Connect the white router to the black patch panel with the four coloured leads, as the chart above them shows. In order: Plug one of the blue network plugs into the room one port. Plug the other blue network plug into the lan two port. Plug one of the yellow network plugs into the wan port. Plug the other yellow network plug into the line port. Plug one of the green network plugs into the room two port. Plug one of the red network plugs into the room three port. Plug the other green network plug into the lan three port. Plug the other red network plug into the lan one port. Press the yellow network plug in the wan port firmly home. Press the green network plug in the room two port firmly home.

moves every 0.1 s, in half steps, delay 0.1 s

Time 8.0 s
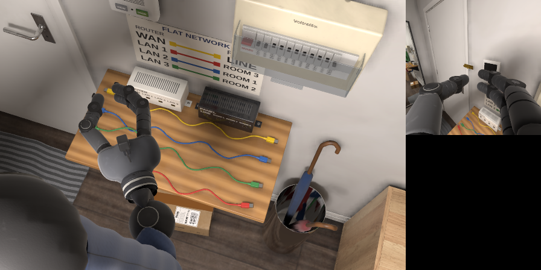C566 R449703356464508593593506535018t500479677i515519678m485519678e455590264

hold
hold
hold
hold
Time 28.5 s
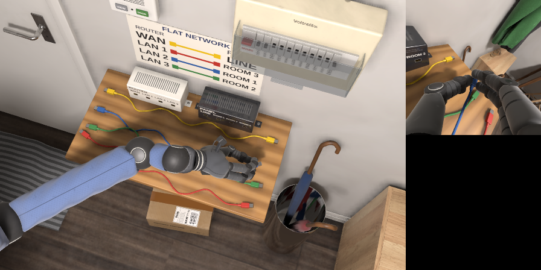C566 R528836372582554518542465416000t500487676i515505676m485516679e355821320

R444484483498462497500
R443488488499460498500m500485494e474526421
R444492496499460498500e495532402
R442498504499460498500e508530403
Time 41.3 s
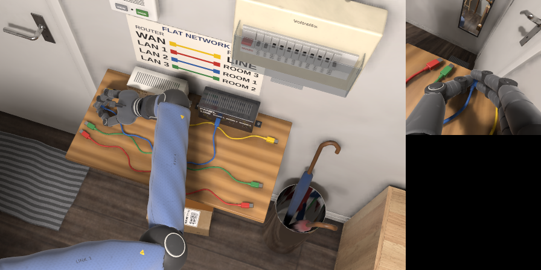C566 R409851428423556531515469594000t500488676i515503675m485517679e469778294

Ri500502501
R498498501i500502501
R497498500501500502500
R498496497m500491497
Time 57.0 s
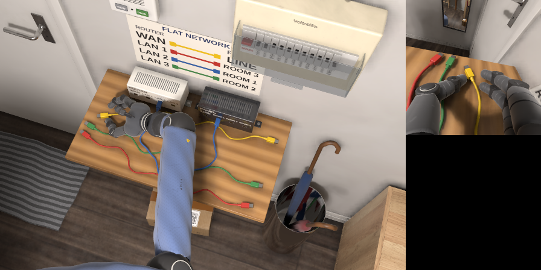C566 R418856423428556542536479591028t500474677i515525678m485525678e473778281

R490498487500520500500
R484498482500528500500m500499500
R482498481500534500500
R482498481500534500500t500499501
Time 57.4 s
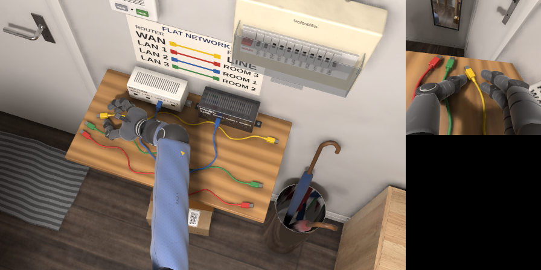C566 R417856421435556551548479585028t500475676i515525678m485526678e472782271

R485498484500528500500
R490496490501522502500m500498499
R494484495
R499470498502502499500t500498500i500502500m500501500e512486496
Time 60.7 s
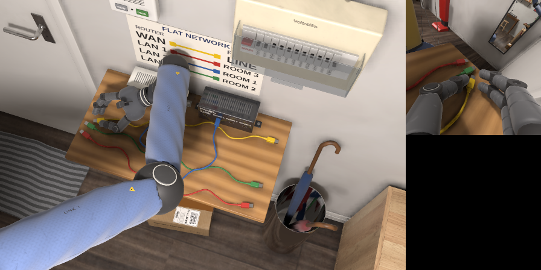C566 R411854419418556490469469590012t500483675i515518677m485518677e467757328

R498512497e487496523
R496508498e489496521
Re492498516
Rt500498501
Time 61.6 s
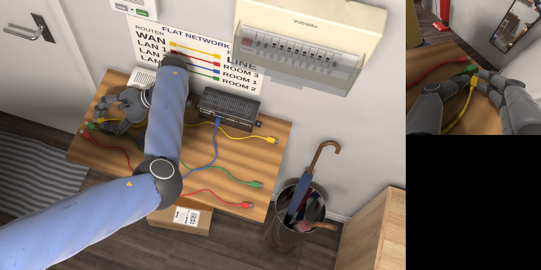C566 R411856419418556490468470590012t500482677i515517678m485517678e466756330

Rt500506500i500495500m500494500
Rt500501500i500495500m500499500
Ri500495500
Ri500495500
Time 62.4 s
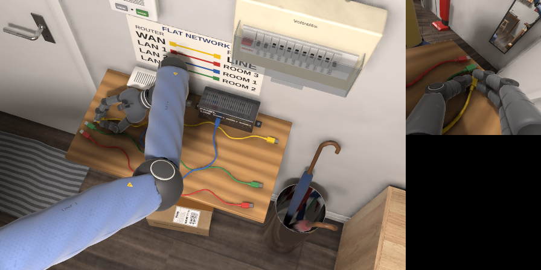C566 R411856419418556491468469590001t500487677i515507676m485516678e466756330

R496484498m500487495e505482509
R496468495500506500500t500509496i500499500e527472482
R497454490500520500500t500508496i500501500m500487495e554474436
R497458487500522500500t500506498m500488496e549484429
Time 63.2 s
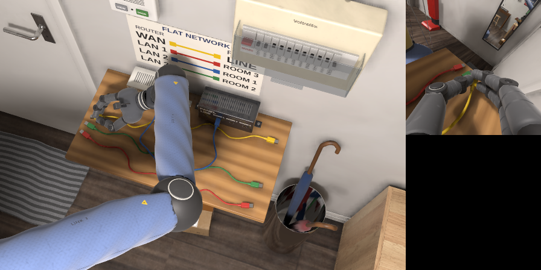C566 R410848418417556500479469593000t500489676i515504675m485517679e477750317

hold
Rm500490497
Rm500491497
hold
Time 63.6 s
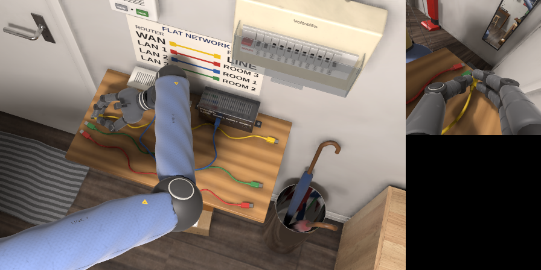C566 R410848418417556500479469593002t500488676i515507676m485517679e477750317

R498496497502504499500
R496490495502514499500
R499484493502524496500i500499500m500490496
R500480490502530496500e537488421
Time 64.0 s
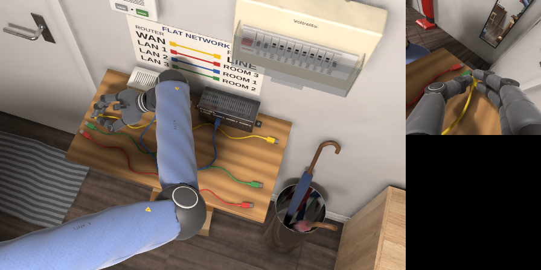C566 R410847418418557506485469594002t500488676i515507676m485517679e479750312

R501478489505534496500t500508497i500498499m500489496
R501478489505536496500t500509497i500497499m500488496
R503478490505538496500t500510496i500497499m500487495
R504480492505538496500t500511495i500496498m500485494
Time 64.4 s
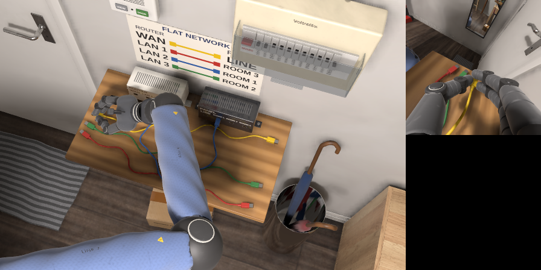C566 R411843417426560530511467594000t500488676i515504675m485517679e489745290

R505480491505538496500t500511495m500484494
R507482489505538496500
R508482491506538498500
R511484491506538498500
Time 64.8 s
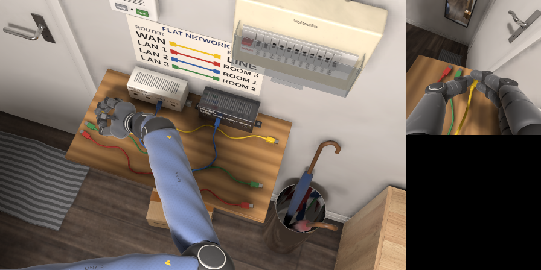C566 R413840416437561548532464588000t500489676i515503674m485517679e493740279

R511488491505538496500
R511490494504538495500
R512494496504536495500
R513496497505536496500
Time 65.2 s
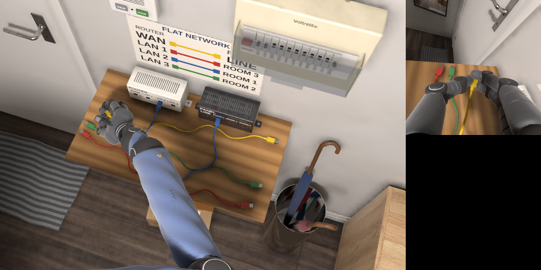C566 R417838415457562566556460573000t500489676i515503674m485517679e496735270

R512498499505538496500e499506488
R512500499504538495500e497512492
R510500503505538494500
R508504504505536494500
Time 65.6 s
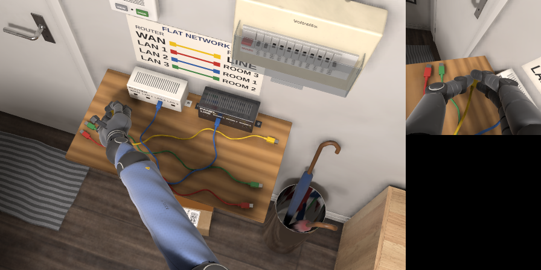C566 R421838416477561576570457557000t500489676i515503674m485517679e496736269

R509506505504536495500
R508506507504538495500
R506506508504538495500
R505506509504538495500
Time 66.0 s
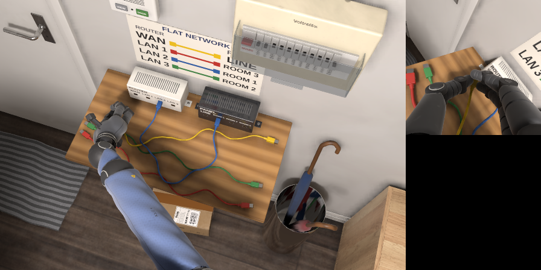C566 R424840418503559580582453532000t500489676i515503674m485517679e491750268

R505508509505538494500
R503508510505538494500e454586513
R503508510504538495500e449586522
R503508513502538493500e442588532
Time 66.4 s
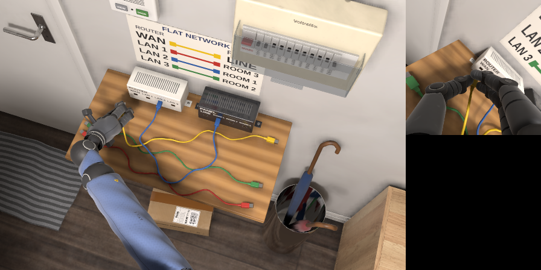C566 R426842420524557579586450510000t500489676i515503674m485517679e484763269

R504514515502532493500t500510496m500483493e444578538
R504520522502522496500e457554536
R508520527503512498500
R507514522
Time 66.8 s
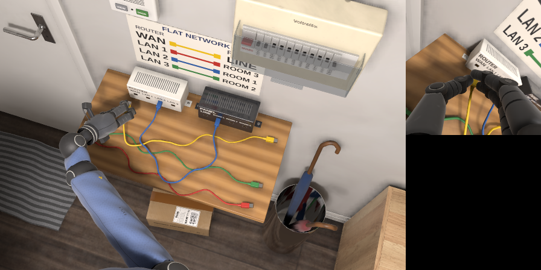C566 R429846424540556573585448493000t500489676i515503674m485517679e474778276

R504510512
R499502506t500508497i500500501m500484494
R497498502t500504499i500503502m500487495
Rt500503499i500504502m500489496
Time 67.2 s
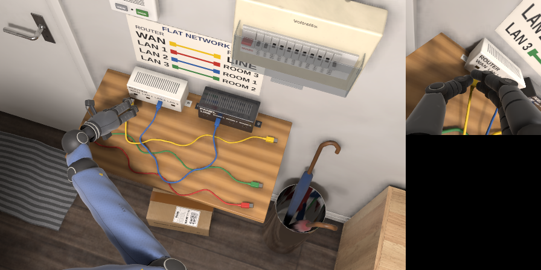C566 R430848427541555573585447492000t500488676i515503675m485517679e471781278

hold
Rm500490496
hold
hold
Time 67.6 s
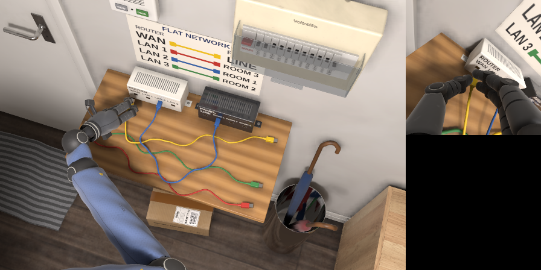C566 R430848428541555573585447492002t500487677i515507676m485516679e471781278

hold
hold
hold
hold
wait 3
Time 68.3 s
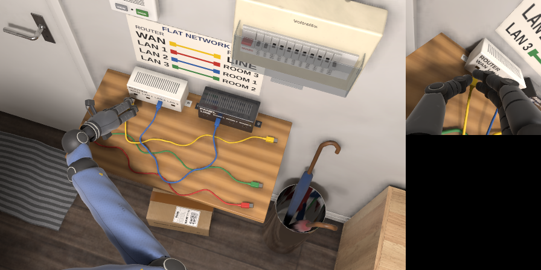C566 R430848428541555573585447492002t500487677i515507676m485516679e471781278

hold
hold
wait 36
R504496505501496512500
R510494513503494523500
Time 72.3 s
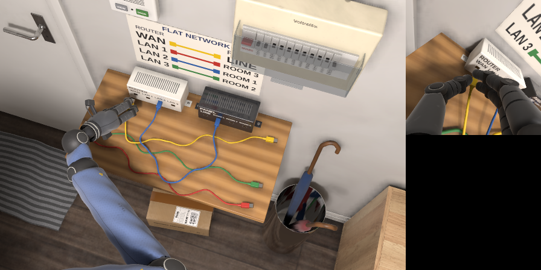C566 R430848428541555573585447492002t500487677i515507676m485516679e471781278

R511494511502494519500t500506497i500499499m500490496
R506496511t500508497i500498499m500489496
R503496510t500506498i500499500m500490496
R503496510t500505498i500501500m500491496
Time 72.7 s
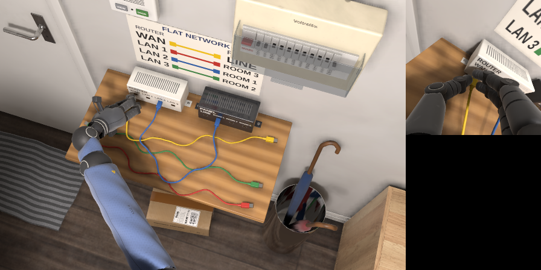C566 R432848431532558575590457494002t500487677i515506676m485516678e472780273

R502496509
R501496507
hold
hold
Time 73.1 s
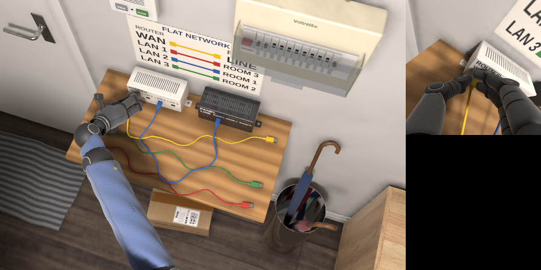C566 R433848433532558575590458494002t500487677i515507676m485516678e472781274

Rm500491497
hold
Rt500506498i500499500
R498496501t500510496i500496499m500487495
Rt500514494i500493498m500484494
R500498503t500517492i500492496m500481492
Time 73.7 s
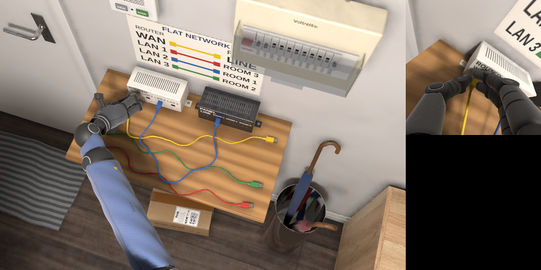C566 R433848433532558575590458494001t500487677i515506676m485516678e472781274

R501498504t500519491i500492496m500479491
R502498509506500498500t500521489i500491495m500476489
R503500513512500496500t500523488i500490495m500474488
R503502513522500493500t500524487i500490495m500473487e477528500
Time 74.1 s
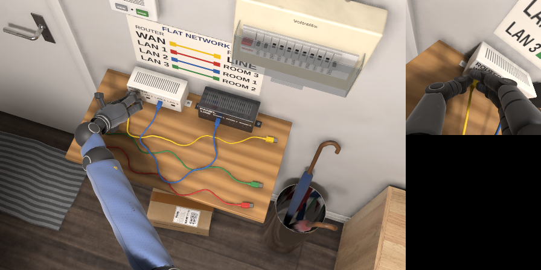C566 R433848434532557576590457494000t500489676i515500673m485516678e471781274

R504502515533500490500e460548491
R504502512525500490500
hold
R499498498506502498500
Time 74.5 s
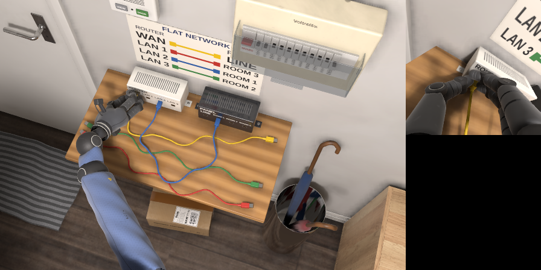C566 R433849436535542584588454487000t500489675i515499673m485516677e466788273

R496498488
R496496485t500522489i500492496m500474488
Rt500517492i500496498m500477490
Rt500519490i500494497m500476489
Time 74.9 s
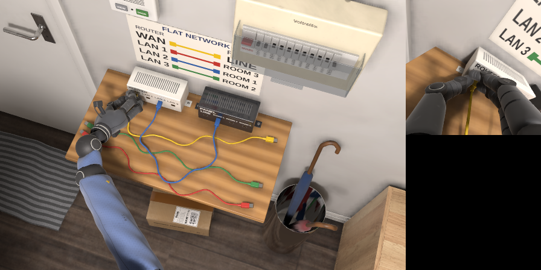C566 R433849435535540584588454485000t500489676i515499673m485516678e465789272

Rt500522489i500492496m500474488
Rt500524487i500491495m500472487
Rt500520490i500493496m500476490
Rt500509496i500497498m500490496
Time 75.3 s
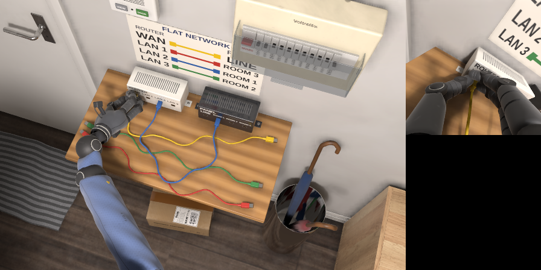C566 R433849435535540585588454485000t500489676i515499673m485516678e465789272

R495496494t500499500i500501500m500501500
Rt500498500i500502500m500502499
R496496495t500497500i500503500m500502499
R499498498t500496499i500504500m500503499
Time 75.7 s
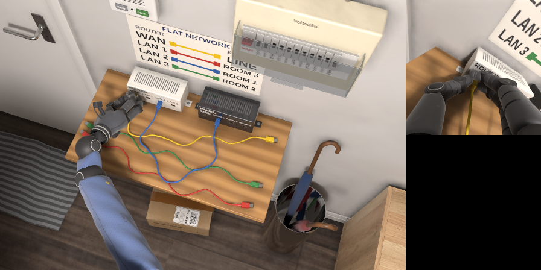C566 R433849435536540585587454485001t500486676i515501673m485519678e465789271

R500498500t500498500i500502500m500501500
R502484493t500490500i500516503m500509500
R507466482t500482501i500526504m500516500
R525454470i500525504m500512500e542454480
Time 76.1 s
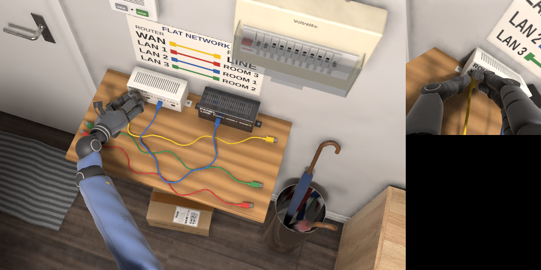C566 R434847434536540584587454485015t500480676i515510675m485524678e466788271

R549452462i500516502m500505500e558432470
R571458458i500508501e565418463
R585466457e565408463
R592474459498500501500e565398467
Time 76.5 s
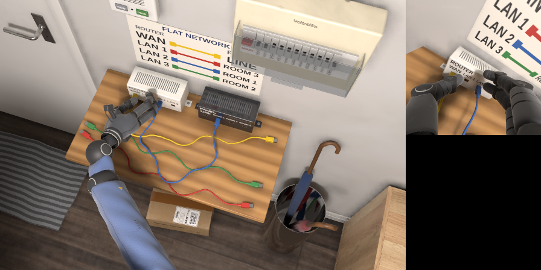C566 R449837424536540584587454485043t500466677i515531678m485533678e481770263

R595476462496502505500e562390472
R596482464493502508500e558382480
R597486465492502509500i500501500
R597490465490504510500
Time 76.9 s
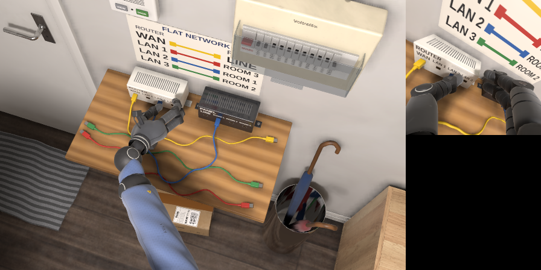C566 R468834418535544583589457485043t500466677i515532678m485532678e490751259

R597492465490504510500
R598492467492502509500
R600496468492502509500
R599498471492504509500
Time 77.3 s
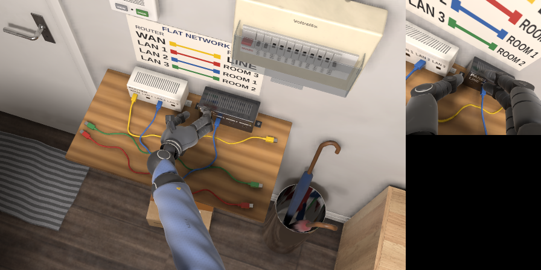C566 R490834411533551579592463486044t500466677i515533678m485532678e499726258

R599500471492504509500
R599502471490504510500
R598504473492504509500
R568502480495502506500
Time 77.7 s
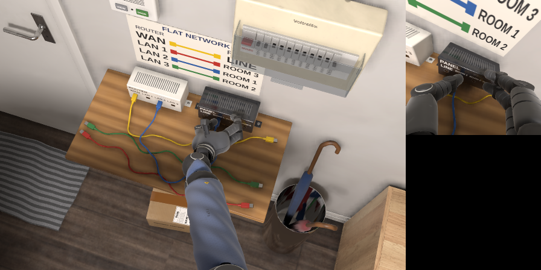C566 R515836404530559575594470485044t500466677i515533678m485532678e502702264

R528498491
R506496495
R502496496497502500500
R504496495
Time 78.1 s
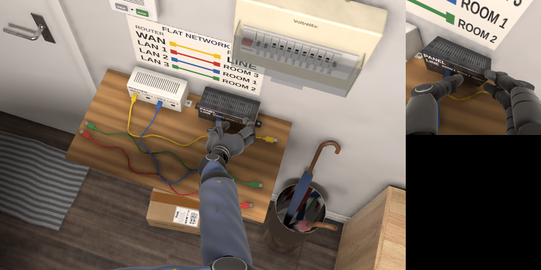C566 R519836403530561574595472485044t500466677i515533678m485532678e502700265

R505496496
R505498496
R503498498
hold
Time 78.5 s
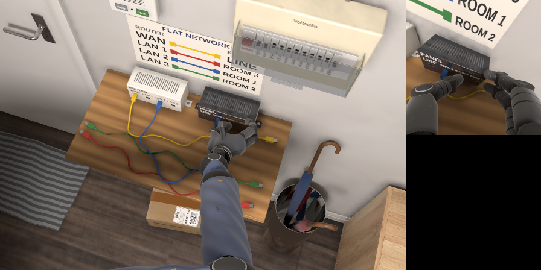C566 R521836403530561573595472485044t500466677i515533678m485532678e502700265

R499498498501500502500
R499498498
R502498499498500501500
R505498496e501520489
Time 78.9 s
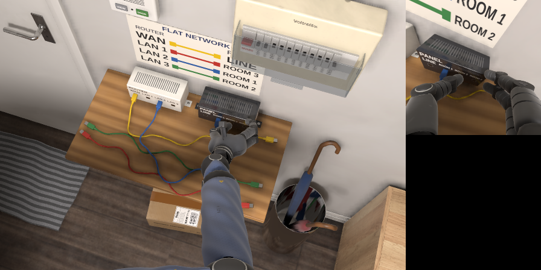C566 R521837403529561573595473485044t500466677i515533678m485532678e502700265

R506496495e501518489
R507496492e499512493
R509494493e501498507
R511492494
